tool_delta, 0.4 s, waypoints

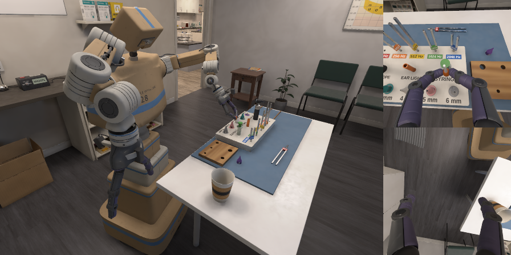R -139 383 362, 0 100 0, 41 0 91, 126, tips 0 -74 146, 0 74 147. L 248 482 992, 57 74 -37, -55 1 -83, 8, tips 0 11 145, 0 -14 146. Base. Camera 634, 1 49 87, 100 -2 0

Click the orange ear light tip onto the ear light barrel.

R500500500500500500500 L510407530514497487492t500469480i500546465 B500500501
